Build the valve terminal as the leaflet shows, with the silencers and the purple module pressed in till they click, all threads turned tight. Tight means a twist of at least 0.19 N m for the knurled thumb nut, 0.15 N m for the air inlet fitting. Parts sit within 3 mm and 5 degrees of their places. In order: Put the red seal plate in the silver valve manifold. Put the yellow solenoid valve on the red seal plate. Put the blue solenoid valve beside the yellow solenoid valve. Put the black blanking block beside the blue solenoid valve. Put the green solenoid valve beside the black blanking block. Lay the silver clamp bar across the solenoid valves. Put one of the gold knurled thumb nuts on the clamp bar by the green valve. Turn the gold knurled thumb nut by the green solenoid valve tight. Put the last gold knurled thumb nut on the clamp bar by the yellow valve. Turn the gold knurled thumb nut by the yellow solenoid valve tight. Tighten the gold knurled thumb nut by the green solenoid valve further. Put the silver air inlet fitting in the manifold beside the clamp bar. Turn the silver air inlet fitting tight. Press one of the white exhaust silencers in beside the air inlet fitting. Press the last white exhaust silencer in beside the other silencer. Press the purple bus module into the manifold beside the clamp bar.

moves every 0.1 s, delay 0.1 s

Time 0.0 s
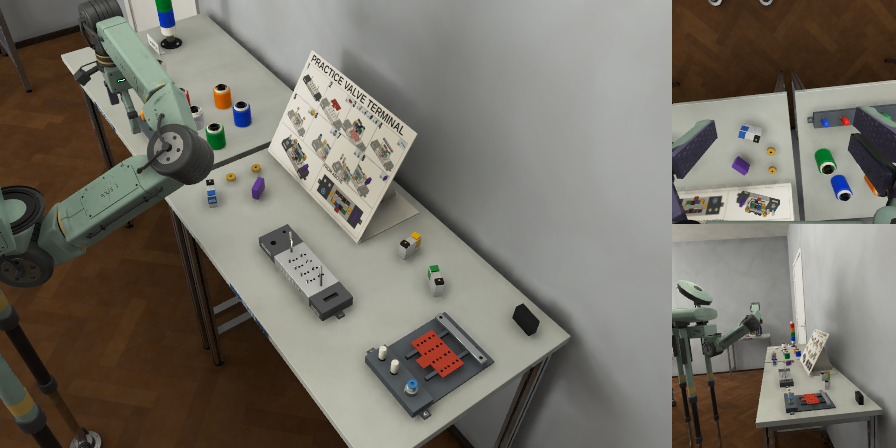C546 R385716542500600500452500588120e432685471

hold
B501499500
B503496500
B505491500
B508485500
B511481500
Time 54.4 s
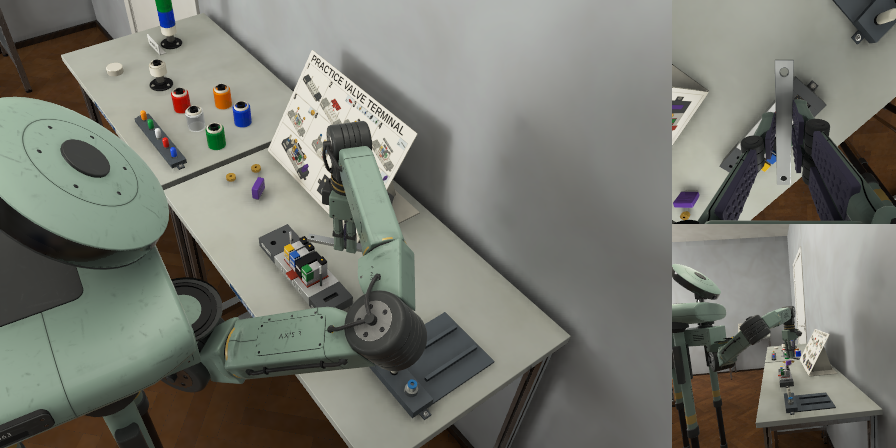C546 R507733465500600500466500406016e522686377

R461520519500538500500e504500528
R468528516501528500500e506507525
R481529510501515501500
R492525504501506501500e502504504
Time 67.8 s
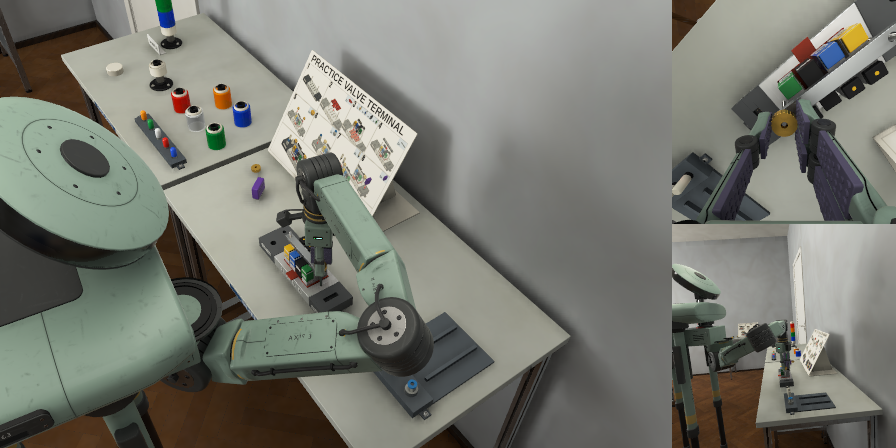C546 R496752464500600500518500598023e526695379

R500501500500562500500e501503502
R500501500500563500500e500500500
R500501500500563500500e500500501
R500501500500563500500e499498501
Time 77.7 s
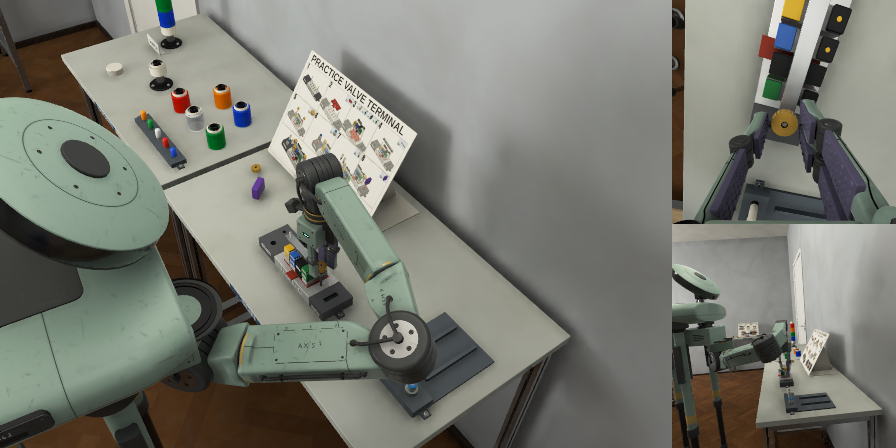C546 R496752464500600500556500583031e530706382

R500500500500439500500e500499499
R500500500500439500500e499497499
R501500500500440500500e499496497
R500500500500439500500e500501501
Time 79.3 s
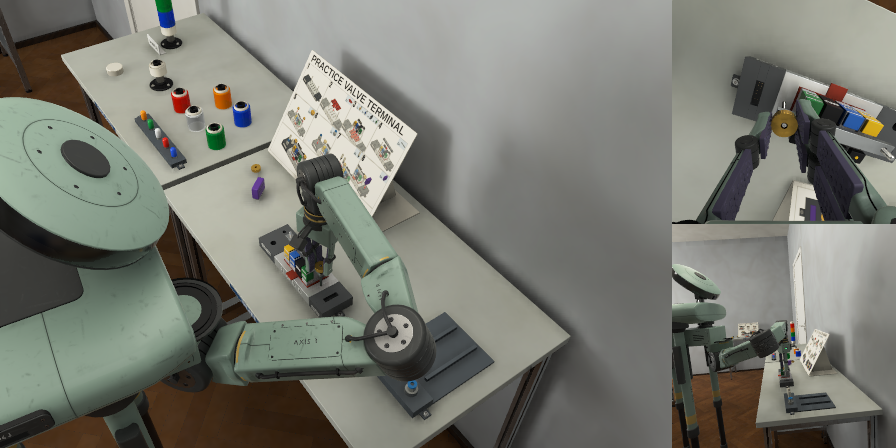C546 R496752464500600500425500567023e528700380

R500500500500563500500e496489498
R500500500500563500500e500499500
R500500500500563500500e501503501
R500500500500563500500e501503501
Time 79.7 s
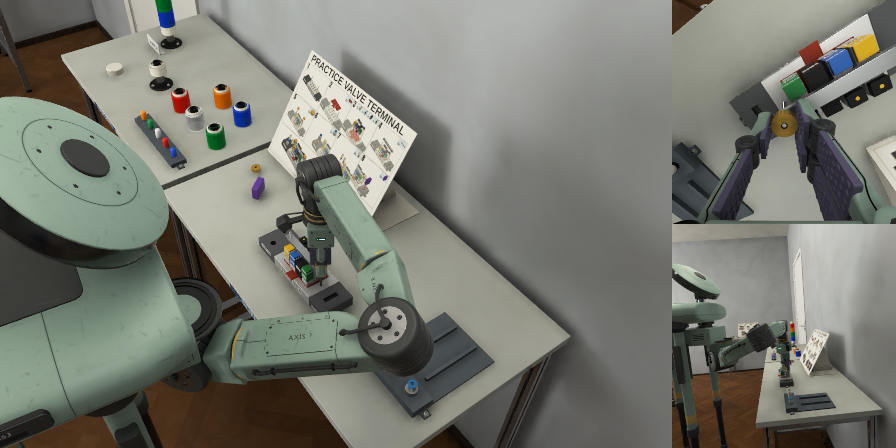C546 R496752464500600500506500600023e526695379

R500500500500563500500e501502501
R500500500500564500500e499497500
R500500500500564500500e500500500
R500500500500563500500e499499500
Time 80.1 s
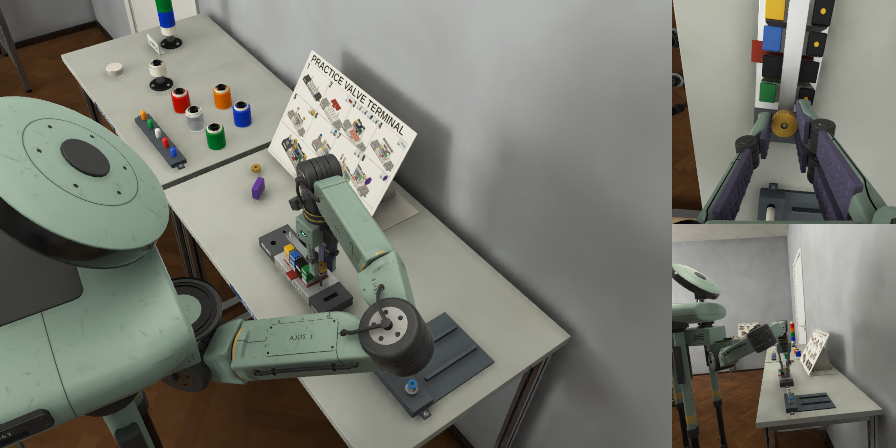C546 R496752464500600500582500557023e526695379

R500500500500562500500e500500500
R500500500500562500500e500500500
R500500500500564500500e499498500
R500500500500562500500e500501500
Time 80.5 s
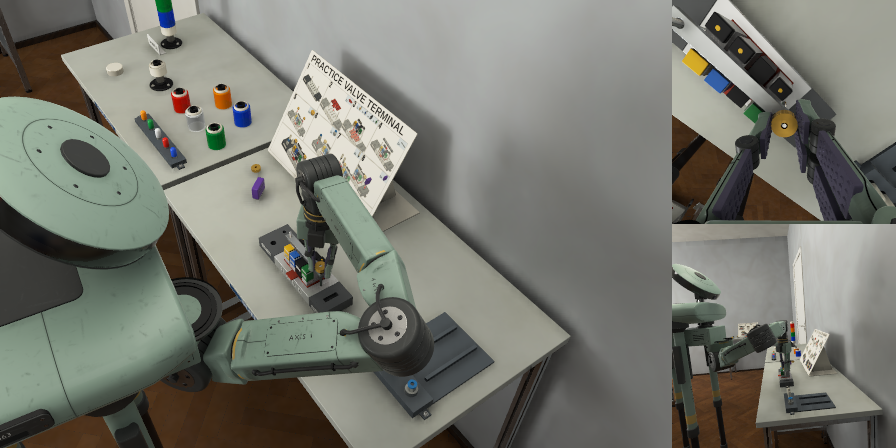C546 R496752465500600500596500472023e526695379

R500500500500563500500e499498500
R500500500500562500500e500500500
R500500500500562500500e502504501
R500500500500561500500e501501500
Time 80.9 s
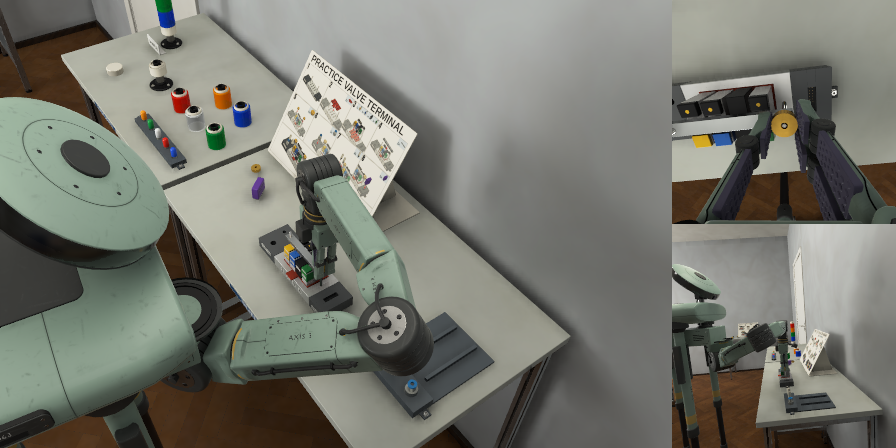C546 R496753465500600500538500407023e526695379

R500500500500563500500e501502501
R500500500500563500500e497494499
R500500500500562500500
R500500500500558500500
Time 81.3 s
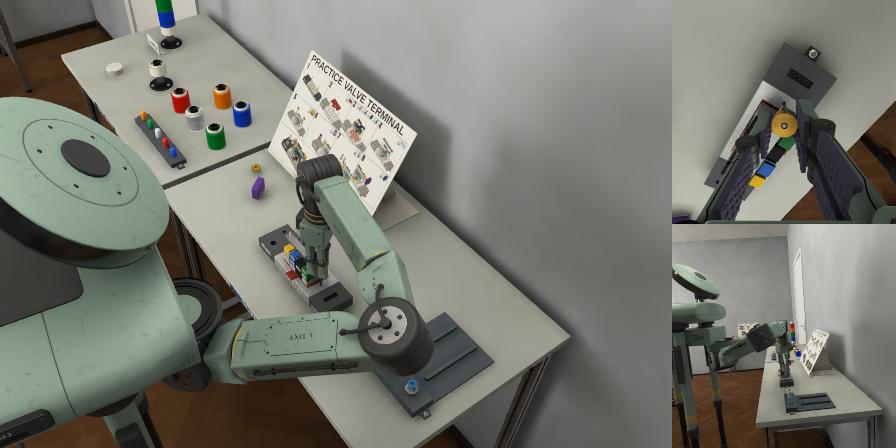C546 R496753465500600500452500412023e526695379

R500500500500539500500
hold
hold
hold
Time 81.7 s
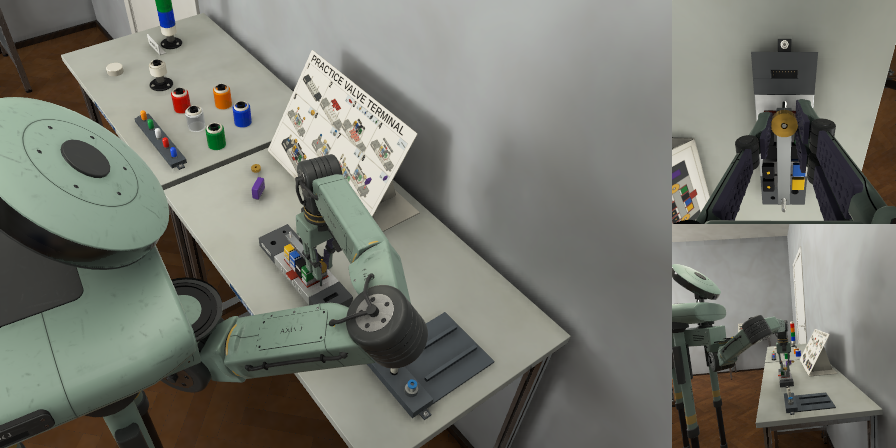C546 R496753465500600500418500442023e522687378

R500499500500476500510e508516503
R500499500500452500508
R500499500500440500500
R500500500500438500500
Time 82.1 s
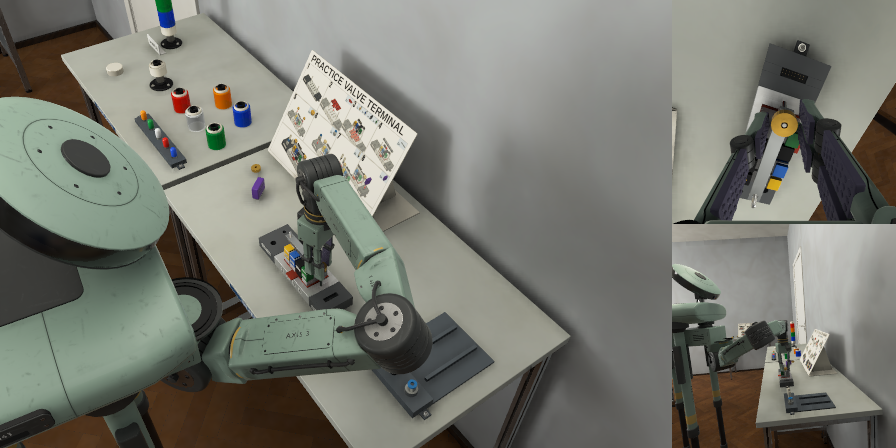C546 R496752465500600500450500413031e525692379

R500501500499440500500e511528508
R500501500500439500500
R499500500500440500500e506519506
R499500500500440500500e502507503
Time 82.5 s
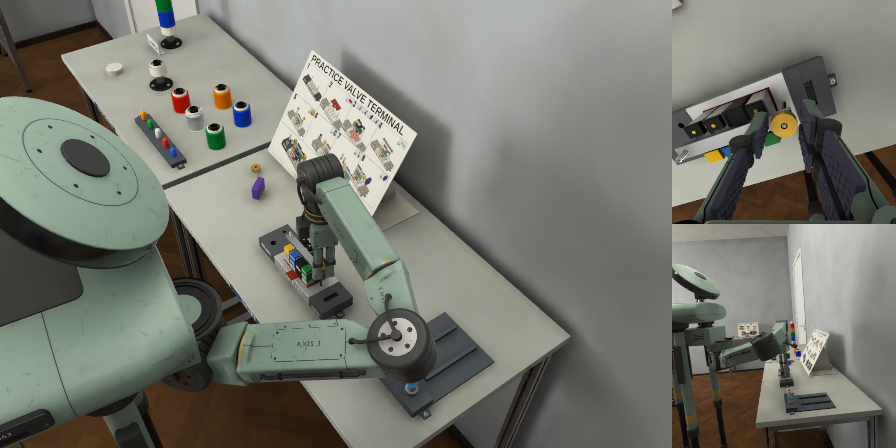C546 R496753465500600500534500406031e529704381

R500500500500439500500e500500501
R500500500500439500500e500500500
R500500500500439500500e500500500
R500500500500439500500e500500501
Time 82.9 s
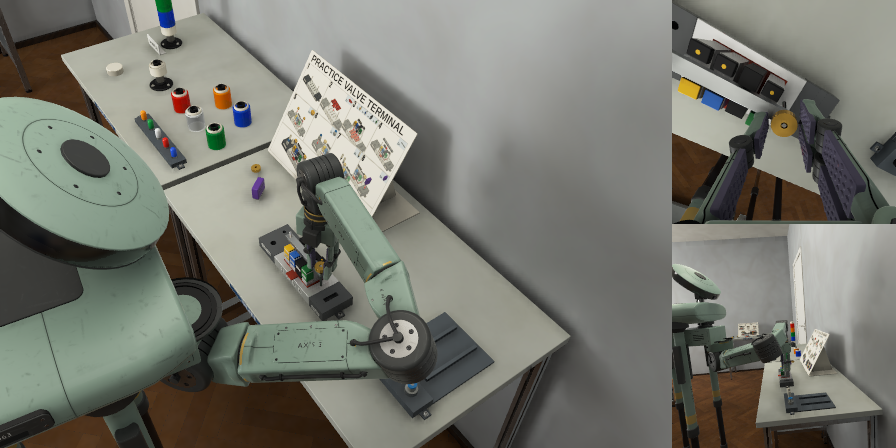C546 R496752465500600500594500466031e530706382

R500500500500439500500e499495498
R500500499500439500500e500500499
R500500499500440500500e500500499
R500500500500439500500e501503500
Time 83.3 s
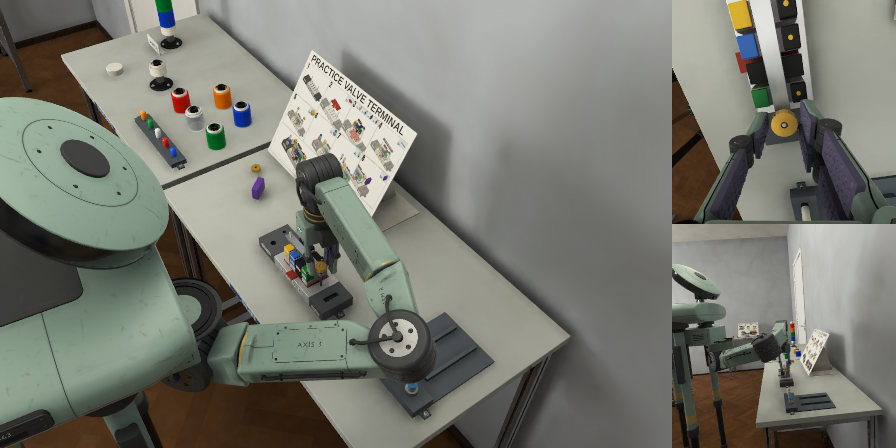C546 R496752464500600500586500550031e529705382

R500500500500438500500e500499499
R500500500500440500500e501503500
R501500500500439500500e500499499
R500500500500439500500e500501501
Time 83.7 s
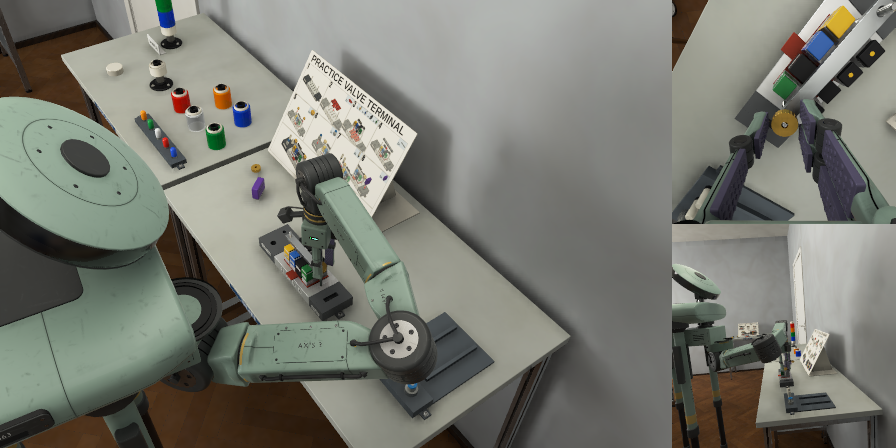C546 R496752464500600500516500599031e530706382

R500500500500439500500e499497499
R500500500500439500500e500502502
R501500500500439500500e499498500
R500500501500439500500e501504502
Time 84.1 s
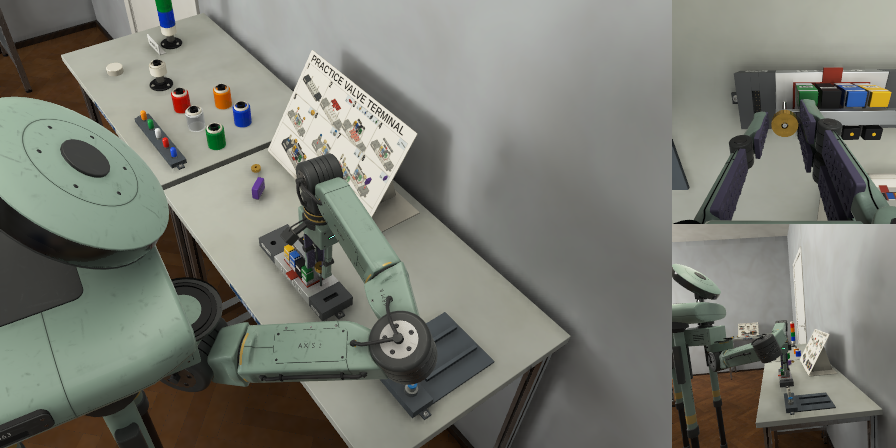C546 R496752464500600500435500576031e530706382

R500500500500440500500e500501501
R500500500500442500500e501503501
R500500500500456500500
R500500500500475500469
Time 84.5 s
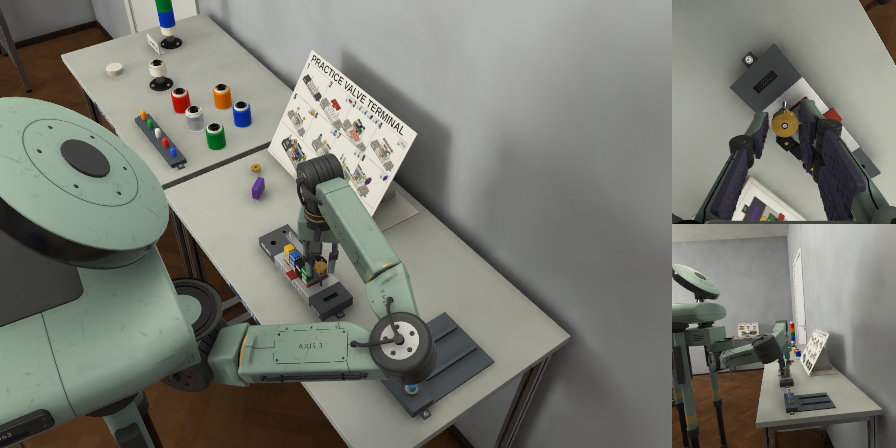C546 R496752464500600500400500502031e530707382

R500501500500511500500
R500500500500543500500
R500500500500560500500e491472493
R500500500500562500500
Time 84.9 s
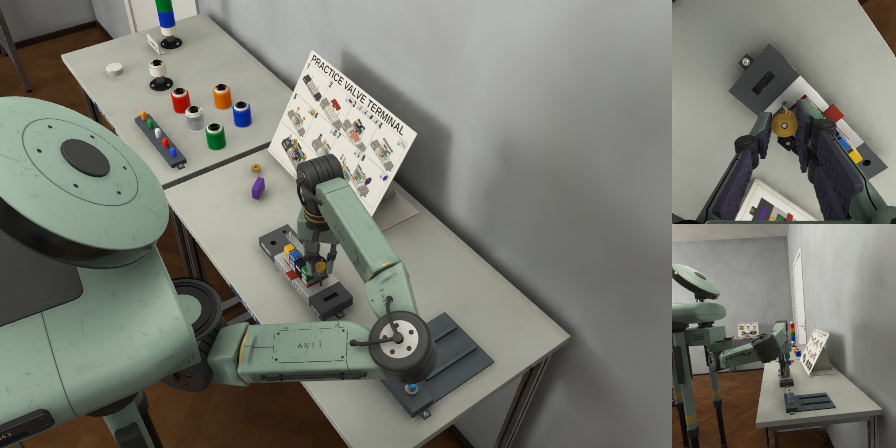C546 R496753464500600500404500529024e530706382

R500500500500562500500
R500500500500563500500e494484497
R500500500500562500500e497492499
R500500500500563500500e500500501
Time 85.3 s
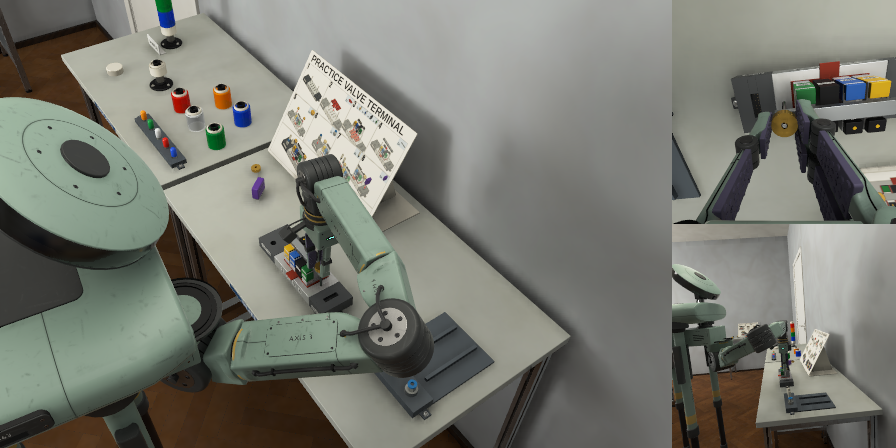C546 R496753464500600500463500593023e526696379

R500500500500563500500e502505502
R500500500500562500500e500500501
R500500500500563500500e500501501
R500500500500563500500e499499501
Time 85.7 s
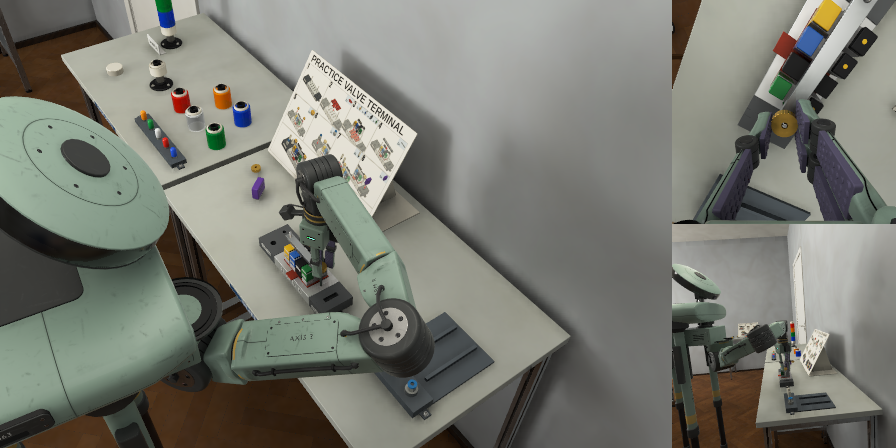C546 R496753464500600500549500587023e526696379

R500500500500563500500e500500501
R500500500500562500500e500500502
R500500500500563500500e499498500
R500500500500562500500e500501501
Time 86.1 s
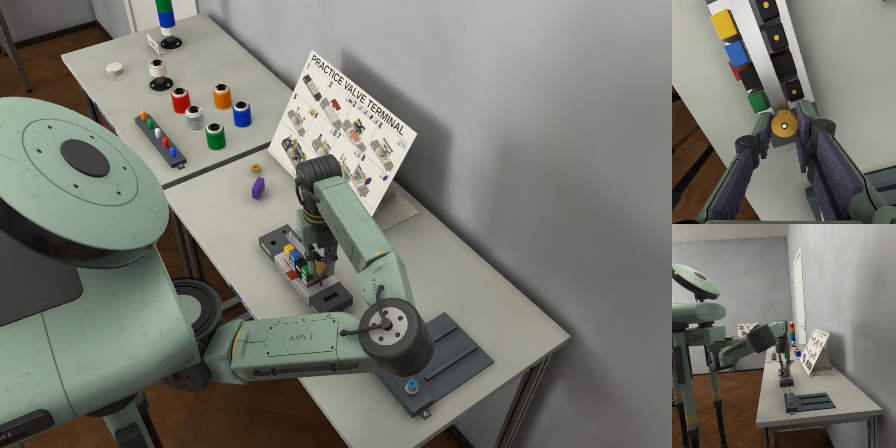C546 R496753464500600500599500515023e526696379

R500500500500562500500e499498500
R500500500500562500500e500500500
R500500500500563500500e500500500
R501500500500563500500e500499500
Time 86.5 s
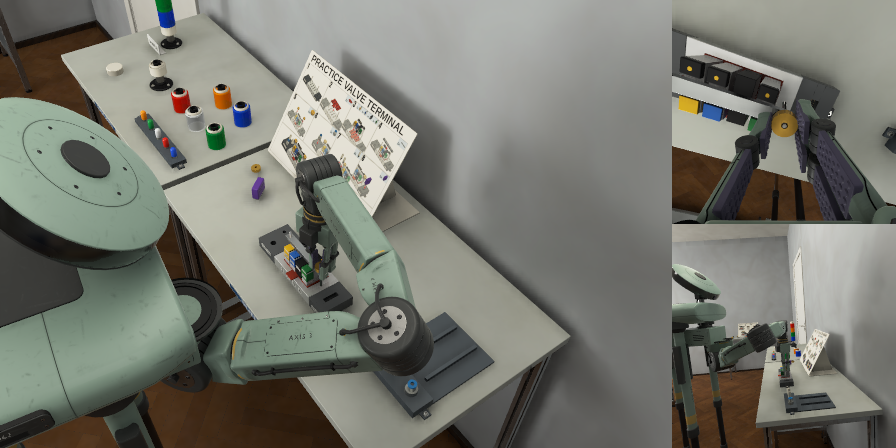C546 R496753465500600500573500432023e526695379

R501500500500562500500e501501499
R501500500500562500500e501502500
R500500500500562500500e501502500
R500500500500563500500
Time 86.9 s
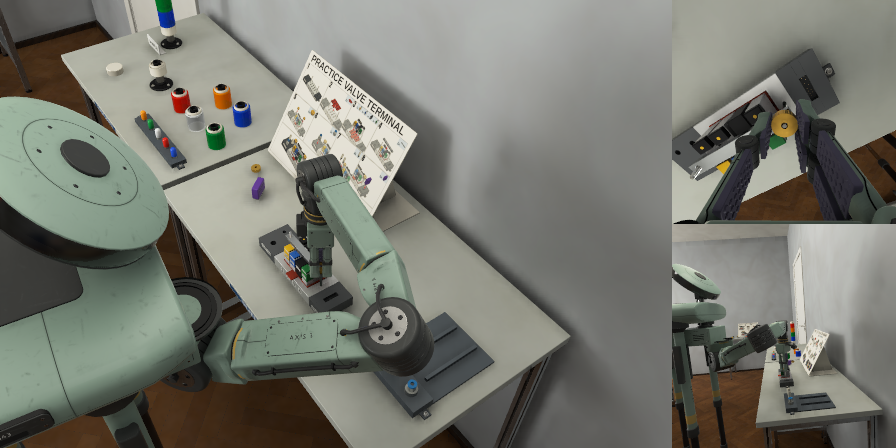C546 R496753465500600500493500400023e526696380

R500500500500562500500e492482496
R500500500500558500500e496492498
R500499500500537500500
R500499500500516500500e501502500
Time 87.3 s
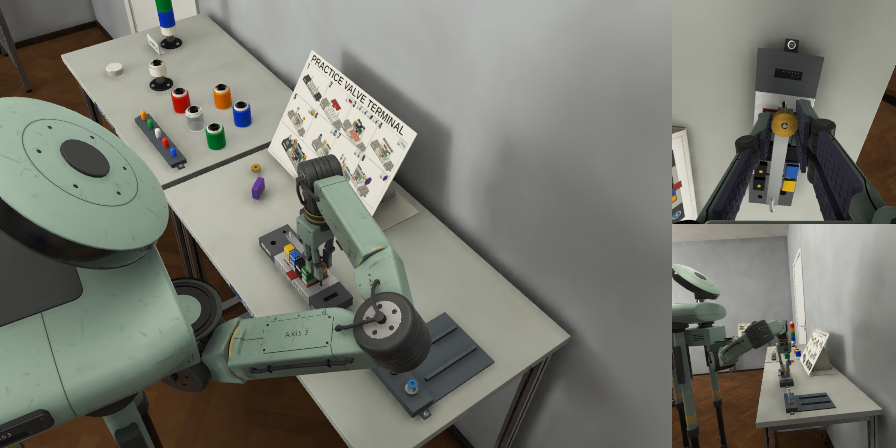C546 R496753465500600500421500439023e524691379

hold
hold
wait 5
R500498500500500500511
hold
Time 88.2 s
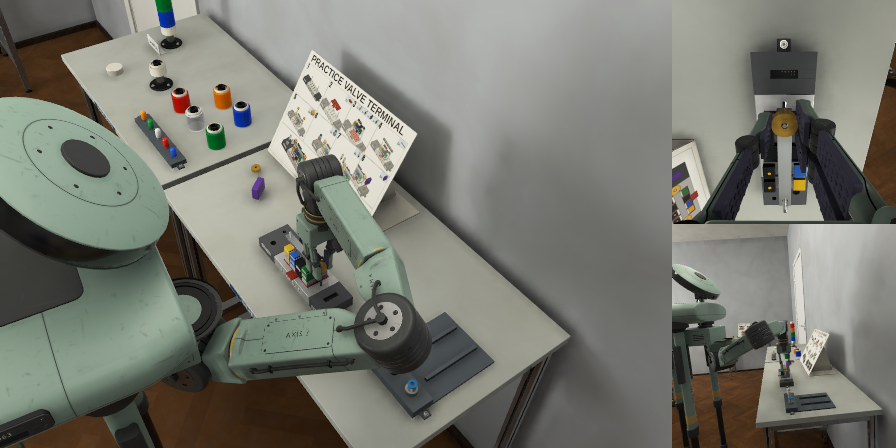C546 R496753465500600500418500443023e524692379

hold
hold
R500501500
hold
